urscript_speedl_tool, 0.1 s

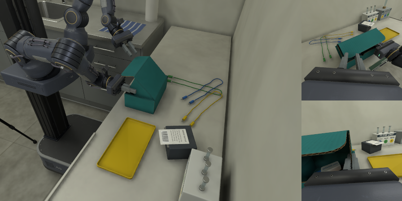R -43 609 771, 94 4 -35, -35 2 -94, 2. L -66 524 982, 61 49 -62, -76 16 -63, 22. Base. Camera 720, 4 66 75, 100 -6 0

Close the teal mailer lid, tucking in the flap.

speedl(in_tool([0.000, 0.000, 0.000, 0.00, 0.00, 0.00]), a=5) # right
rq_move(246) # right
speedl(in_tool([0.097, 0.006, 0.026, -0.54, -0.38, 0.25]), a=5) # left
rq_move(203) # left
set_base([0.000, 0.000, 0.00])
